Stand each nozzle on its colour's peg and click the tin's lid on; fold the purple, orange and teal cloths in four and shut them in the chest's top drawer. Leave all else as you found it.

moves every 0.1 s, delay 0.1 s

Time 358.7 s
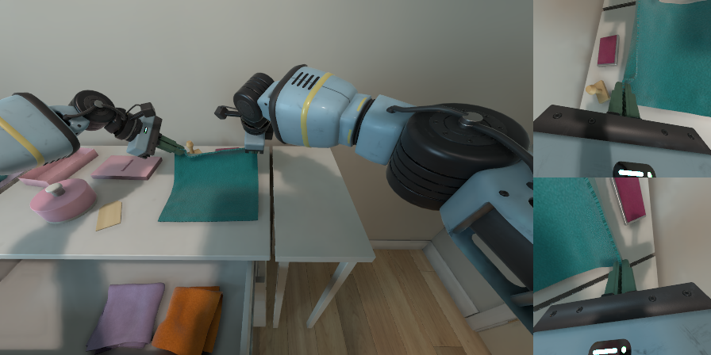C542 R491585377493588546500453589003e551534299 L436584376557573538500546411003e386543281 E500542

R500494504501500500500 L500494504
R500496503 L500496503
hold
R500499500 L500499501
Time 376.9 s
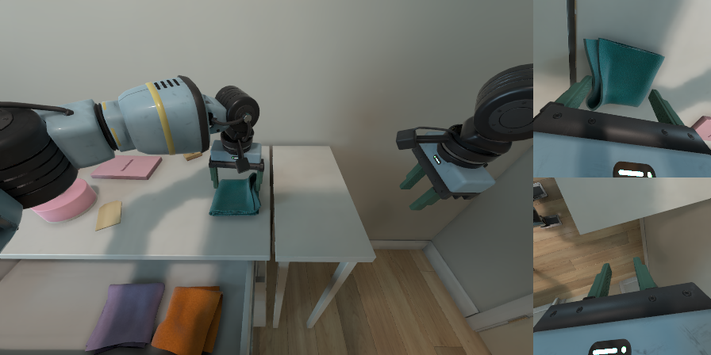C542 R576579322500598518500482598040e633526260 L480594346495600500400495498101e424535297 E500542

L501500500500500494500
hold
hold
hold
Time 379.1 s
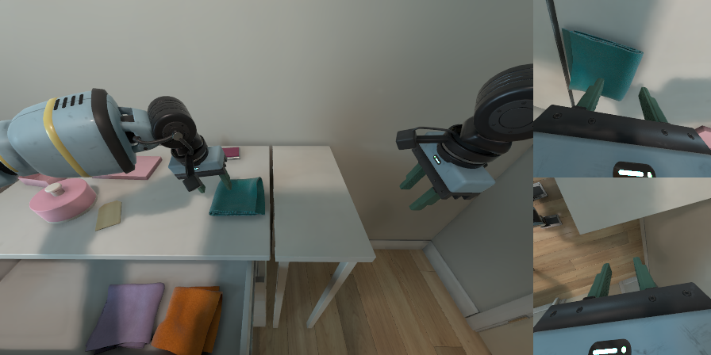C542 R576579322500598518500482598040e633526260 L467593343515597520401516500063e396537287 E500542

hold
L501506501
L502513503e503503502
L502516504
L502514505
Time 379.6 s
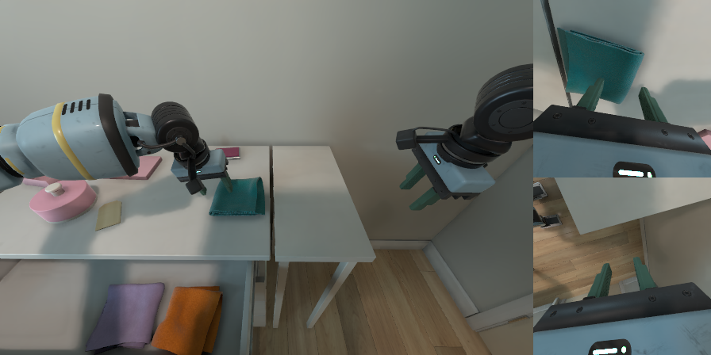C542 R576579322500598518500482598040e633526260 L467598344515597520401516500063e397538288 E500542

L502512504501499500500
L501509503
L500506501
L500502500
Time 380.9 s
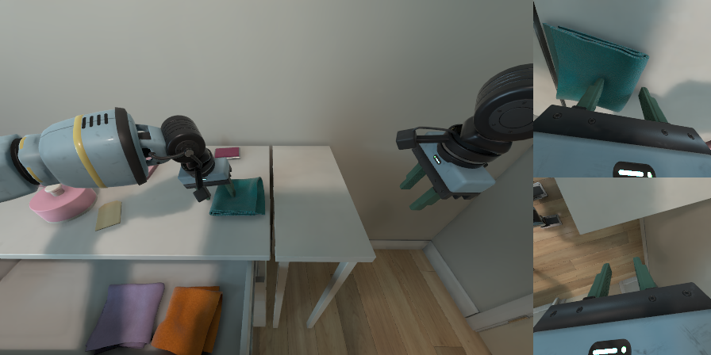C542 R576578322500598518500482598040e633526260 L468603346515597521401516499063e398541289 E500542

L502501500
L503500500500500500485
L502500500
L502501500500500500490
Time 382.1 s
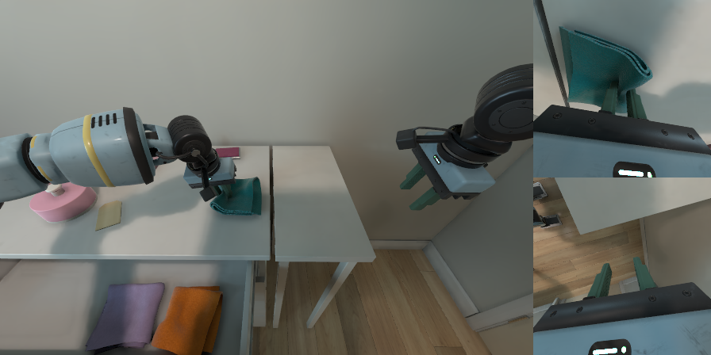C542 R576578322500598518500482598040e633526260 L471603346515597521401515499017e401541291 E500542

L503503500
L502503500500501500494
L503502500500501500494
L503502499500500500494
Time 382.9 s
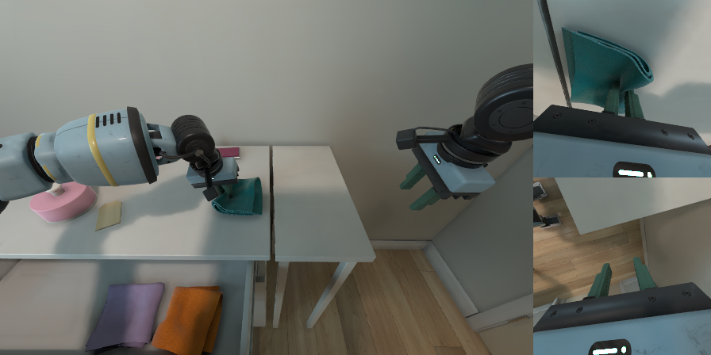C542 R576578322500598518500482598040e633526260 L473603346515597521401515499011e402542291 E500542

hold
hold
hold
L502494499
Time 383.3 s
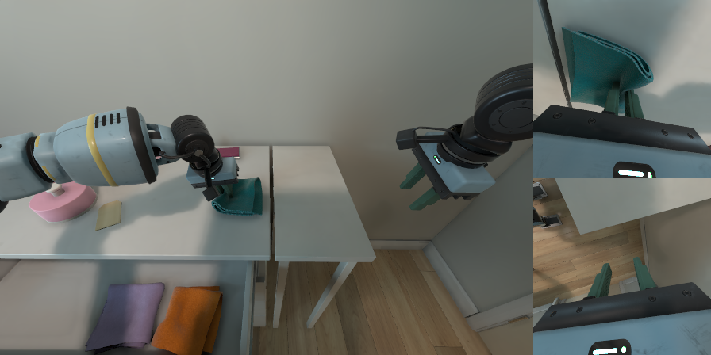C542 R576578322500598518500482598040e633526260 L472603346515597521401516499011e402542291 E500542

L504484499
L506473499
L506465498
L503462495500501502500
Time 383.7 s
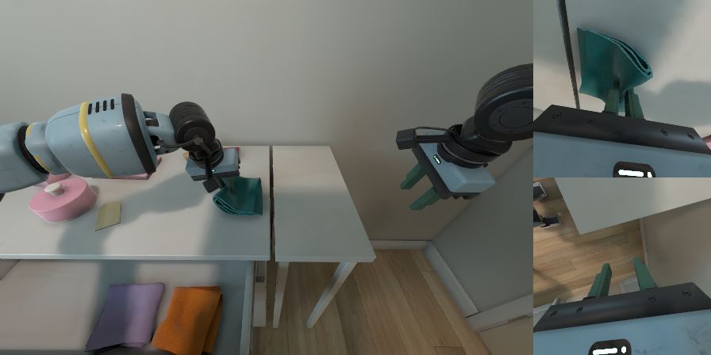C542 R576578322500598518500482598040e633526260 L474593346515597521401516499011e403537291 E500542

L499462492499501503500
L495464490499500504500e500477496
L491465488500500504500e497476494
L487471486500500504500
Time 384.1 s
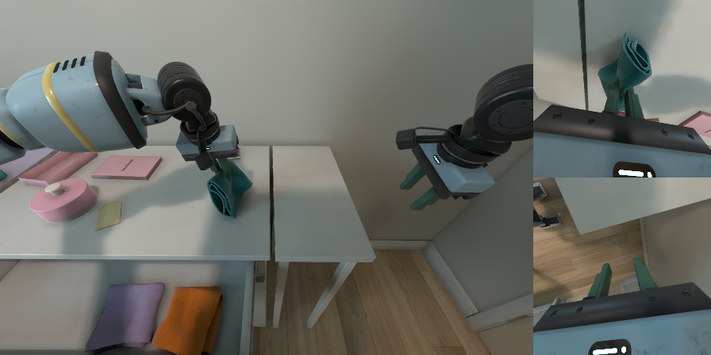C542 R576579322500598518500482598040e633526260 L473577341510597521401510500011e402528289 E500542

L483477484500500504500
L478484481
L474491480
L471496479
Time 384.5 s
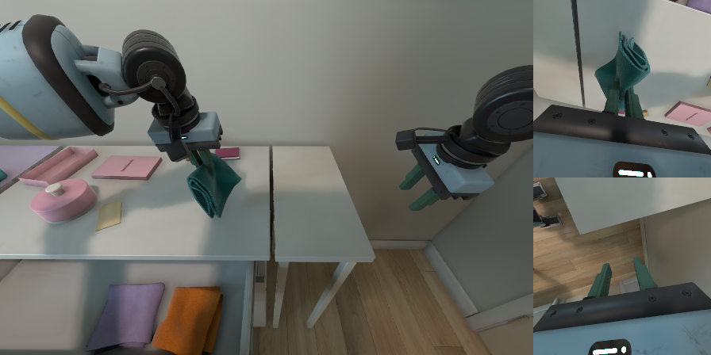C542 R576579322500598518500482598040e633526260 L464570333507598521400507500011e394524284 E500542

L469499477
L468501477
L468501477
L469500477e472502473
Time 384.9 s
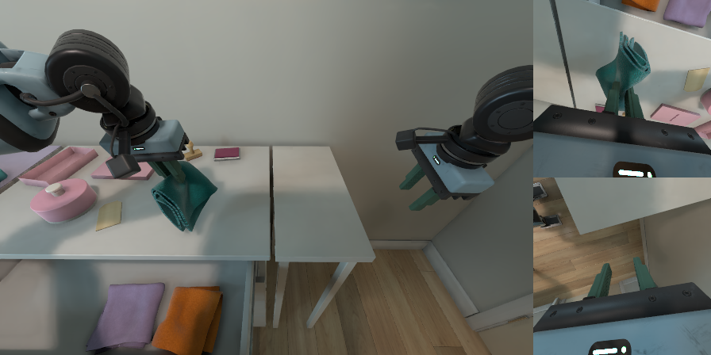C542 R576579322500598518500482598040e633526260 L450570323507598521400507500011e381526273 E500542

L469500477
L468501478
L468501478500500501500
L468500477
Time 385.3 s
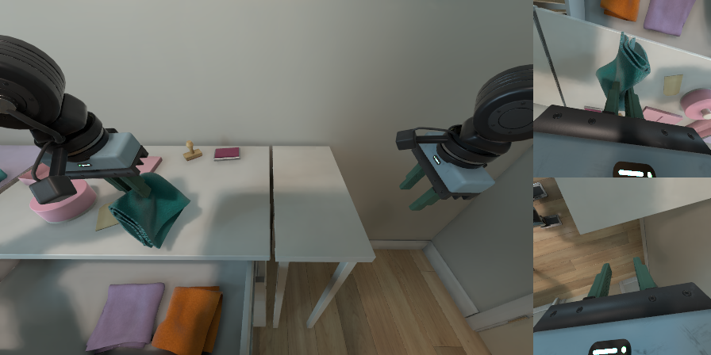C542 R576579322500598518500482598040e633526260 L437570313507597521400507500011e369529260 E500542

L468500477
L469500477
L469501477
L468501477
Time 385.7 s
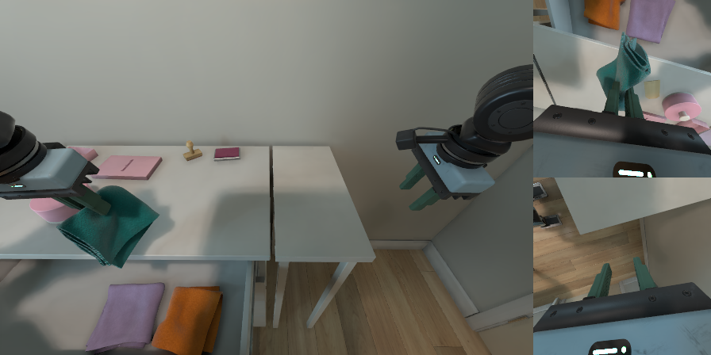C542 R576579322500598518500482598040e633526260 L424570303507597521400507500011e361534245 E500542

L468501477499499501500
L468500477
L468501477
L468504479
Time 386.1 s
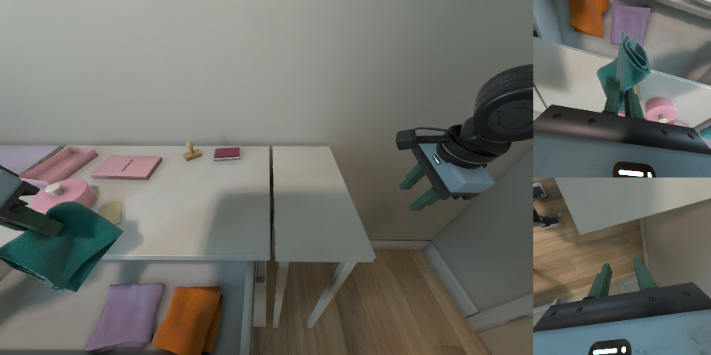C542 R576579322500598518500482598040e633526260 L412571294507598521400507500011e357538233 E500542

L469507481
L469510483
L469514485
Re500499500 L470518489e501515470
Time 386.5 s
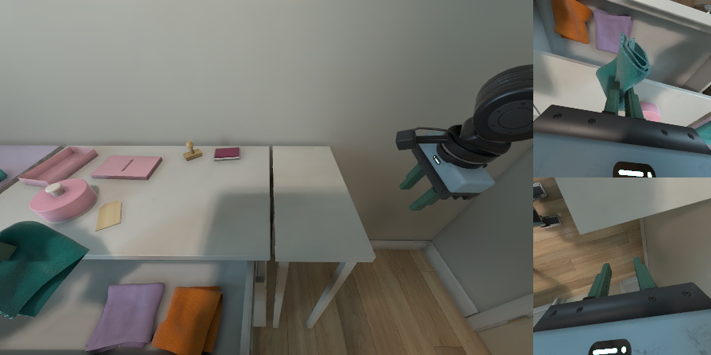C542 R576579322500598518500482598040e633526260 L397575286507598521400508500011e355545212 E500542

L470522491499500501500
L472525493
L474527494
L480530495
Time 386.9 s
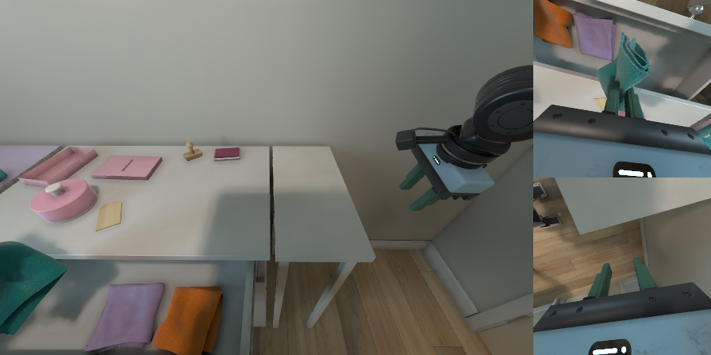C542 R576579322500598518500482598040e633526260 L385586282508598520400508500011e356550201 E500542

L486532497
L492532498e503505492
L496529499500500501500
L498522500
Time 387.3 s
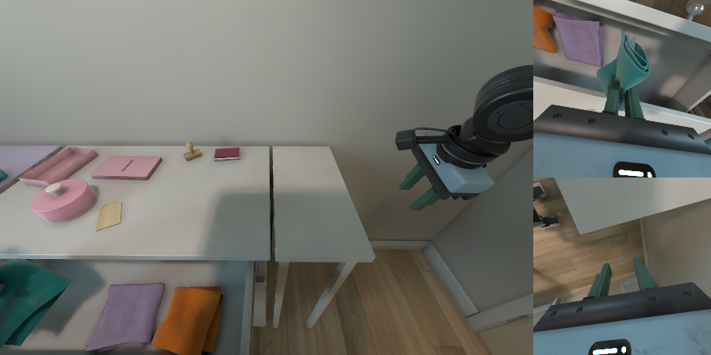C542 R576579322500598518500482598040e633526260 L381599282507598520400507500011e357552197 E500542

L499516500500500501500
L499507500
hold
hold
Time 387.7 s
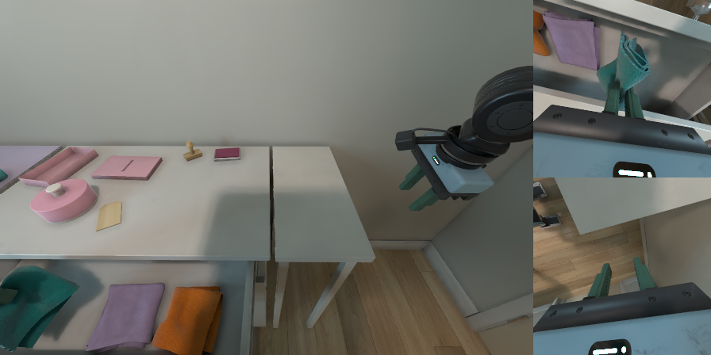C542 R576579322500598518500482598040e633526260 L381604281507598520400507500011e357552196 E500542

L500500500
hold
hold
hold
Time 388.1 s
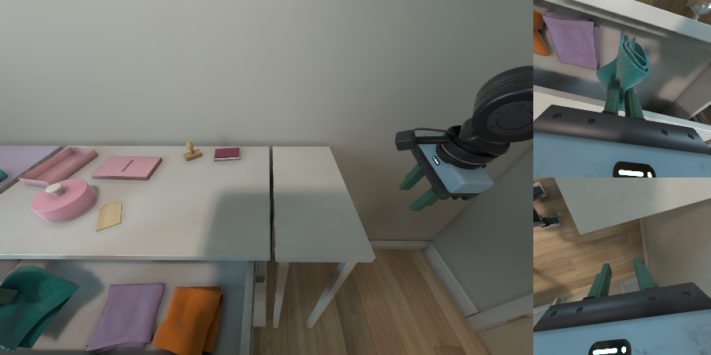C542 R576579322500598518500482598040e633526260 L381604281507598520400507500011e357552196 E500542

hold
hold
E504501
E523505
E553512
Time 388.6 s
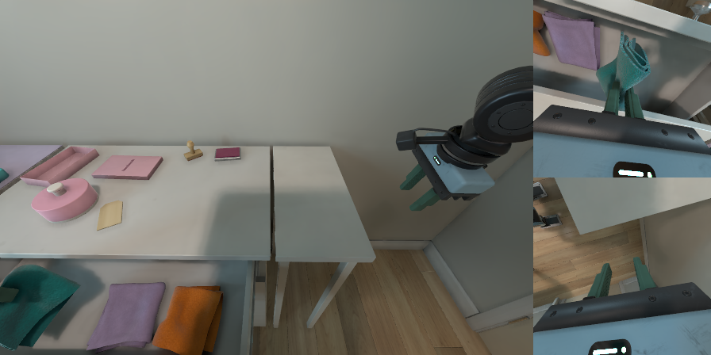C542 R578579321501598518502482598040e634526257 L382604284507598520400507502011e357552200 E501542

E588521
E615528
E629531
E627531
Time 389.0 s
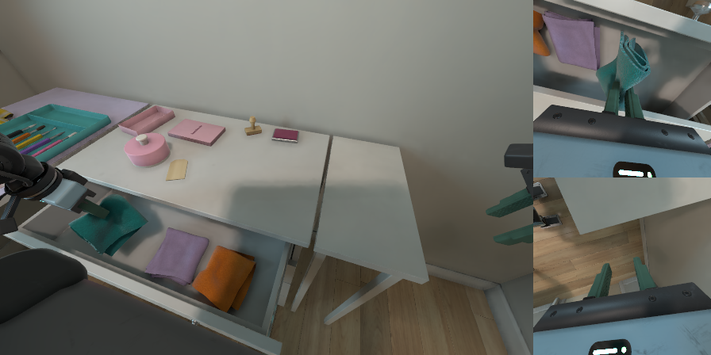C548 R608577282508598516543482588040e632524201 L415602330515598515410507544011e356550264 E526548

E610526
E579519
hold
hold
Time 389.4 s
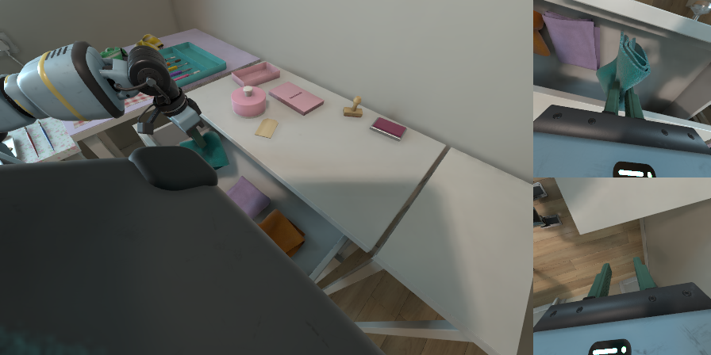C554 R619576238514598512574482565040e610523154 L459600357520598508434507575011e380548318 E549554

hold
hold
hold
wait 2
L501504501501500500500
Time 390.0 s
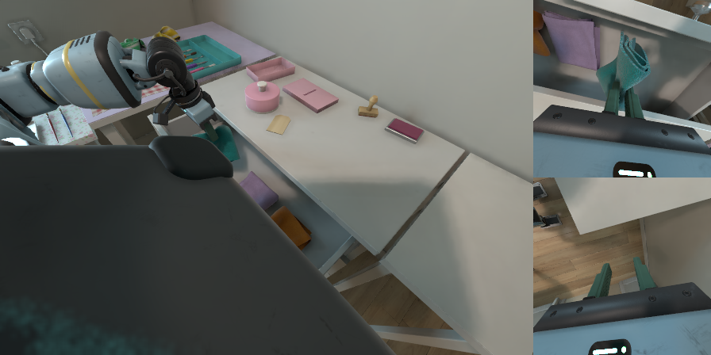C554 R619575235514598512575482563040e608523151 L462600358520598508436507576011e381548321 E550554

L501509502
L501514502501500500500
L501518503501500499500
L501519503e500503500
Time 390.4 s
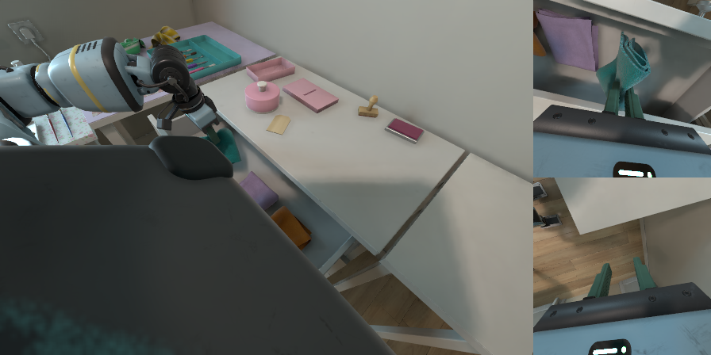C554 R619575235514598512575482563040e608523151 L462606359521597509436507576011e382548321 E550554

L500519504501500499500
L499518505500500499500
L496518505499500499500
L495517506498500498500
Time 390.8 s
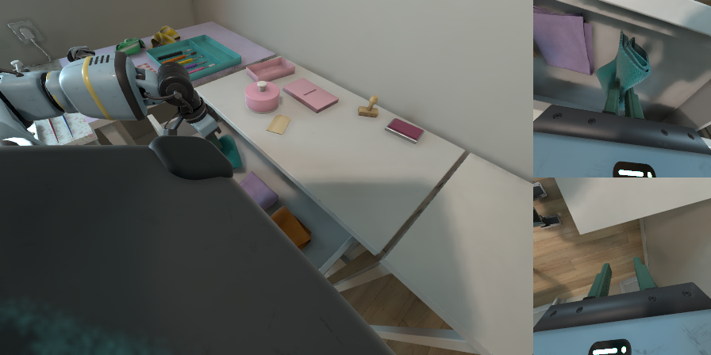C554 R619575235514598512575482563040e608523151 L462613361523597508436508576011e382548322 E550554

L494516507498500498500
L493515508498500498500
L492514509498500498500
L491513510497500498500
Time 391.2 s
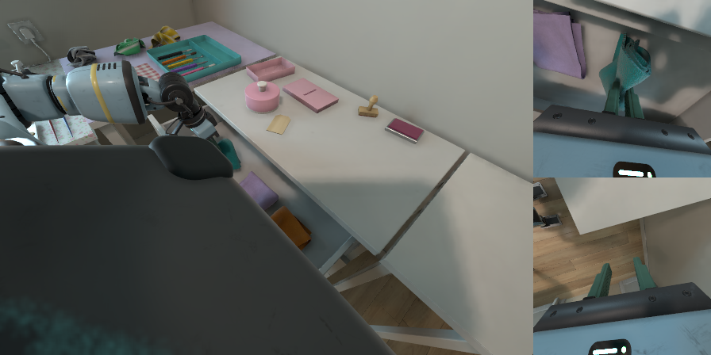C554 R619575235514598512575482563040e608523151 L459620365526596505436513576011e382548322 E550554

L491513510497500498500e500502500
L491512510497500498500e501503501
L491511511498500498500e501503501
L490511511498500498500
